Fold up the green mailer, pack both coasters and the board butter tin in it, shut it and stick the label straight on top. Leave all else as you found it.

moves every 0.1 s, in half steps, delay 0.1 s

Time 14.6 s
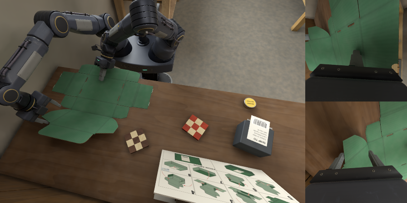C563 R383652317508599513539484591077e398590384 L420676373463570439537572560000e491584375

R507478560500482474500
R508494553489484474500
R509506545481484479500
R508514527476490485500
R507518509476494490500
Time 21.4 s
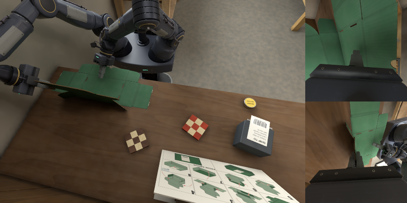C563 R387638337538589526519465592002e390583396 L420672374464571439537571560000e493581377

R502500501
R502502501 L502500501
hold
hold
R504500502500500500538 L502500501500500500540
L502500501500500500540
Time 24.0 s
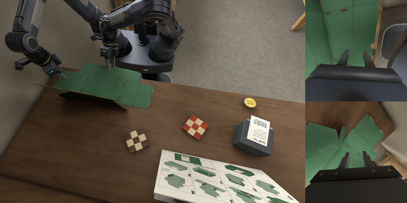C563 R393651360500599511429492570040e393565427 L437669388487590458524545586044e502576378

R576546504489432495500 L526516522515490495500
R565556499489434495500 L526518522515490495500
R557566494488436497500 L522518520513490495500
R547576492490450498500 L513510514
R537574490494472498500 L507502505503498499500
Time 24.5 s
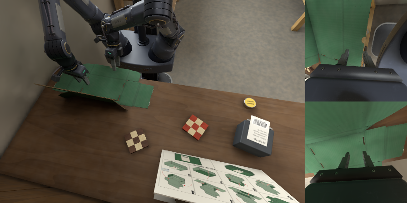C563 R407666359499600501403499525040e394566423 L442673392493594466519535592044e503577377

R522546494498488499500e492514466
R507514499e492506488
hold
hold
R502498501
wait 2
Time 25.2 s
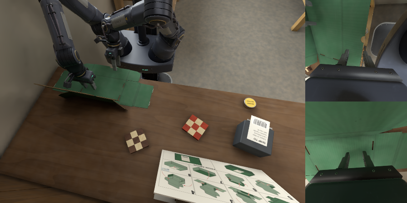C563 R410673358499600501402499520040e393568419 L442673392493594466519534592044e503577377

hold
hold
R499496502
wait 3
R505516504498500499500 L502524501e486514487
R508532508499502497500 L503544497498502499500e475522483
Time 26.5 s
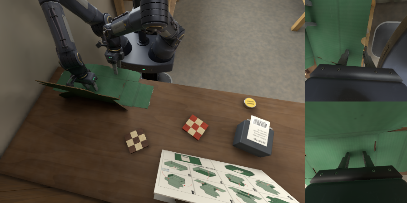C563 R411677359500600500402500521040e393569417 L442679389493594466520535592045e500581374

L501478498
L500468496
L498460490502500501500
L495450481502502505500
L494446469504504510500
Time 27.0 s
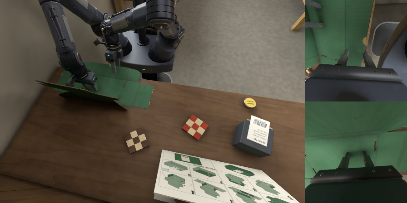C563 R411677358500600500402500521040e393569417 L441669387490595469520533592045e508578375

R503510503 L490448457506504516500
L488454445507506520500e572502489
L486466435507508525500e574512484
L486480431506508526500e567518480
L485496433507506525500e553526477
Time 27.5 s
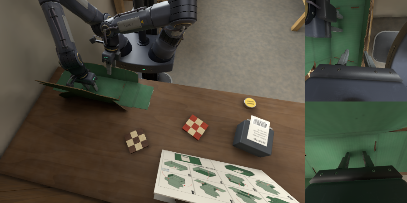C563 R411677358500600500402500521040e393569416 L438660373472593477520530593045e526579372

L485510433508506523500e543532470
L487522443506506518500e528536469
L492528451503504512500
L496524468501502507500
L499518482
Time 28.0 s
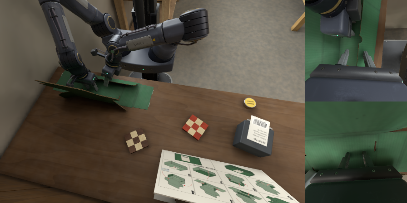C563 R411677358500600500402500521040e393569416 L435665360458589484521526594045e534587364

L498518484
L498522484498498499500
L500520485
hold
hold
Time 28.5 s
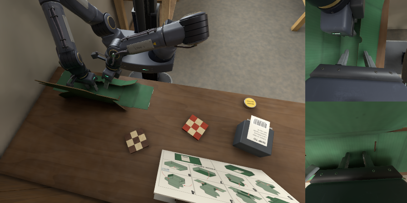C563 R411677358500600499402500521040e393569416 L435667359458590485521525595046e534588363

hold
hold
hold
hold
hold
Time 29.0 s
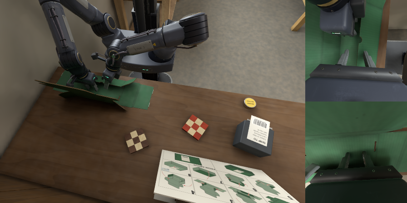C563 R411677358500600499402500521040e393569416 L435667359458590485521525595045e533589363

hold
hold
hold
hold
hold
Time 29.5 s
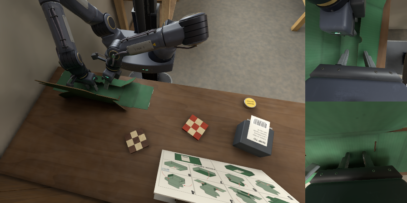C563 R411677358500600499402500521040e393569416 L435667359458589485520526594045e533589363

L502504496
L503486508494500500500
L507468525491500501500
L511462550
L516462570e513462540
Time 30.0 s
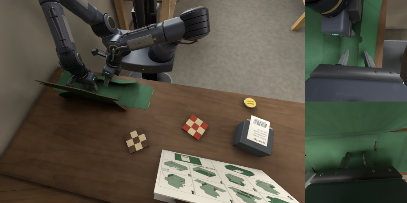C563 R411677358500600500402500521040e393569416 L436662364458589482520529594044e534583368

L526454567e525466543
L529448554e533470544
L519464532
L506490511500500500500
hold
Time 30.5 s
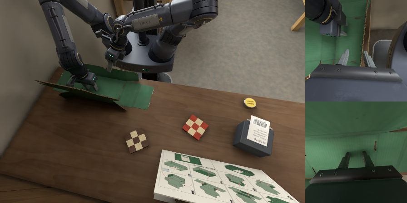C563 R411677358500600500402500521040e393569416 L441653375458589481520530593044e540577377

hold
hold
hold
L499498502
L499496502
hold
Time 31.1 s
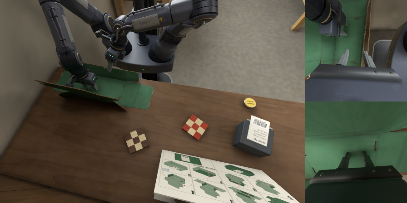C563 R411677358500600500402500521040e393569417 L441653375458589481520530593044e540577377

hold
hold
Le497490512
L501500503e493472536
Le490462554
Le487464555
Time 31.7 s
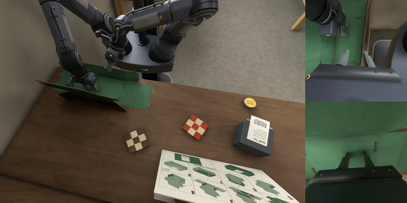C563 R411677358500600500402500521040e393569417 L441653375458589481520530593044e539572383

Le487468551
Le487472547
Le486476544
Le485480541
Le486484538
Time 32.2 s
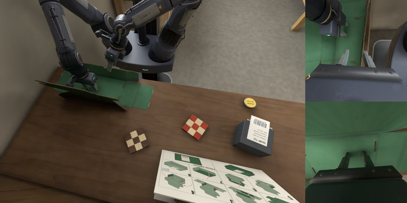C563 R411677358500600500402500521040e393569416 L441653375458589481520529593044e535565396

Le485486535
L500498500e486486533
Le486488529
Le486490529
Le488490529
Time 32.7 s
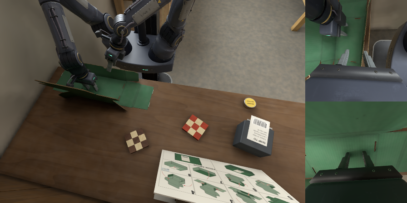C563 R411677358500600500402500521040e393569416 L441653375458589481520529593044e531561405

Le486492529
Le487492527
Le487494527
Le487494527
hold
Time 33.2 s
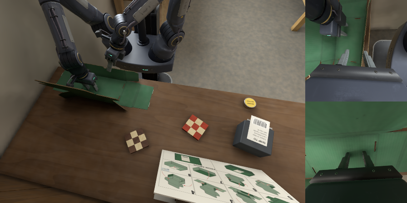C563 R411677358500600500402500521040e393569417 L441653375458589481520529593044e527559412

hold
hold
L542496492503496499460
L581494482507492499460
L594494477507490499460
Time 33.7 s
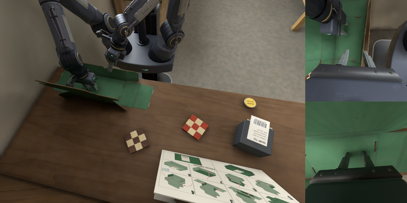C563 R411677358500600500402500521040e393569416 L447652374459589482518528594044e534560414

L594496472507490499500
L579504457507492499470
L561516437508492497500
L535526422508490497500
L513532412507490499500e441498445
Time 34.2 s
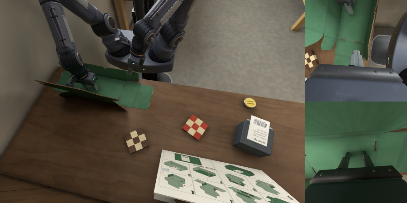C563 R411677358500600500402500521040e393569417 L469655359461591486510520598000e540561413

L504536408507492499500
L501536409507492499500
L501536409507490499500
L500534413507490499500
L498534412507490499500
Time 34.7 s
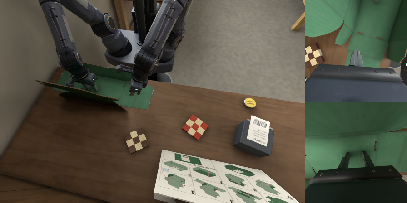C563 R411677358500600500402500521040e393569417 L469664336463592489502512599000e525565393

L496534412506492500500
L474524422502502512500
L451516436498510525500
L438510467497514533500
L435506494497514533500e517532459
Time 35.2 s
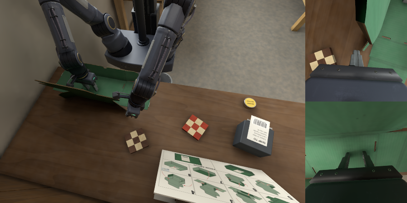C563 R411677358500600500402500521040e393569417 L460672315450586494504509600000e522576374

L457502504498508521500
hold
hold
hold
L513504525503496499500
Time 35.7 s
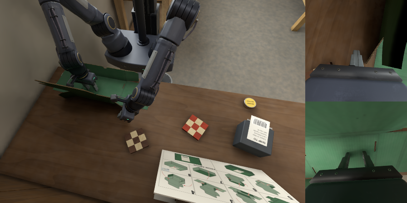C563 R411677358500600500402500521040e393569417 L455672315442581495507510599000e523579371

L526508546505492498500
L532510553505490498500
L531510554507486499500
L525506560514472502500
L519502564519460506500
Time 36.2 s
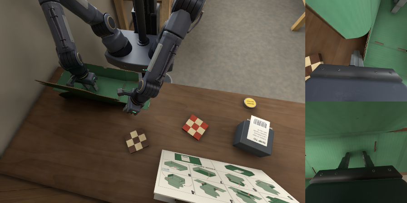C563 R411677358500600500402500521040e393569417 L462674329443582493491502600000e529573379

L503496549519462506500
L489494532519468506500
L480494526517470505500
L480494526518470503500
L480494526520470504500
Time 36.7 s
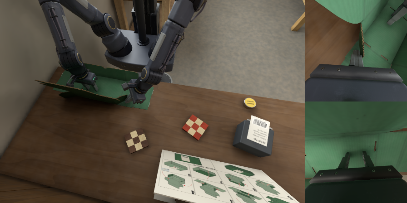C563 R411677358500600500402500521040e393569416 L460673339442581489460484590000e529569386

L482498523521468502500
L482498523520468500500
L479500524520468500500
L477500519520468500500
L476500516519468497500
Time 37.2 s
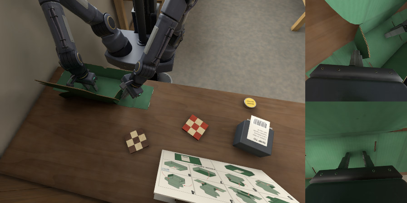C563 R411677358500600500402500521040e393569416 L455673344445582487438470572000e522566390

L473498513518468494500
L470498509518466494500
L460498503518458494500e416496540
L451500497514456493500e403502546
L453498489503472497500
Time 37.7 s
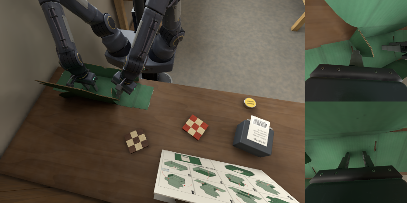C563 R411677358500600500402500521040e393569416 L446673346454587483416464540000e502565400

L464498483493490501500
L477498482490498502500
L486498487
L494498493497500501500
hold
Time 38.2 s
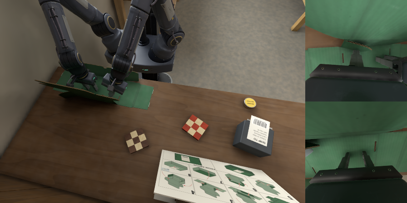C563 R411677358500600500402500521040e393569416 L438673342456587476413465534000e497566400

hold
hold
hold
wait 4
L505500504500502500500
L529496519504508500500
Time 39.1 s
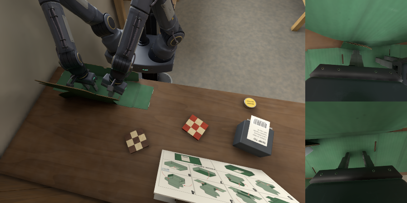C563 R411677358500600500402500521040e393569416 L439673342456587477413465535000e497566400

L554494531507516499500
L561496521497530501500
L554498505485542505500
L551498498480546507500
L554500501482544507500
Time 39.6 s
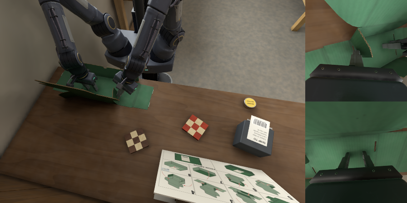C563 R411677358500600500402500521040e393569417 L453672345448584485428467561000e518565394

L568500520498518499500
L584502544514490488500
L585502560520478484500
L583502565521476485500
L569502579524476484500
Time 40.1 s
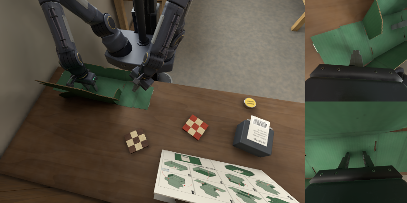C563 R411677358500600500402500521040e393569416 L476673359456590492422467553000e530561404

L549500590522476483500
L523500599522476483500
L500500602524474484500
L468496582522474483500e475492529
L444494557520478484500e440492514
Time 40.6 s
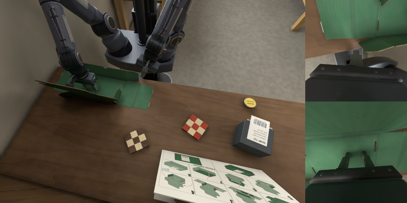C563 R411677358500600500402500521040e393569416 L476673383471596503408471527000e534559417

L456500506513486490500
L484506461
L499510441
L497508440500500504500
L481500442502500512500
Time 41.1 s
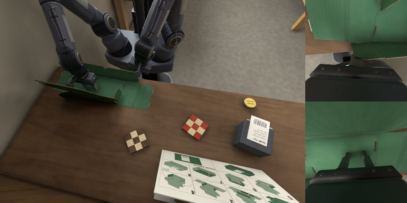C563 R411677358500600500402500521040e393569417 L471674372471596506407471521000e521559410

L462492445505500519500
L451492451505500524500
L447496460505500524500
L442498478502500520500
L438498493502500516500
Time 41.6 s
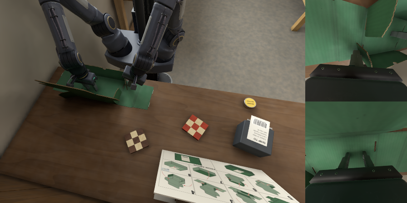C563 R411677358500600500402500521040e393569417 L459673362455588510414453520000e517563397

L437498515
L443500528
L458500537e477496514
L473498539e485496515
L485500531e495496513
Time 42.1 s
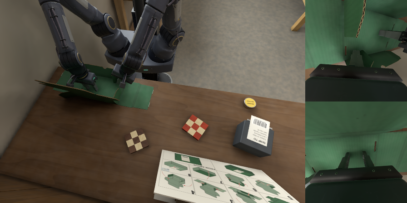C563 R411677358500600500402500521040e393569416 L446673368452587511415451520000e511564398

L494500519e500498506
Le501498503
L500498504
hold
hold
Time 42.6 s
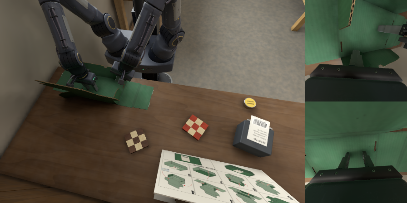C563 R411677358500600500402500521040e393569416 L445673371451587511416450520000e511563399

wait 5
L503500497
L520496474
L539494449
L565496449
L579498462499500497500
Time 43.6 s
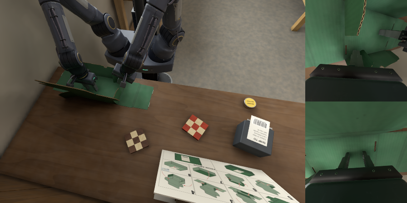C563 R411677358500600500402500521040e393569416 L453673362452587511416450520000e515564396

L553498481
L517500496
L502500501
hold
hold
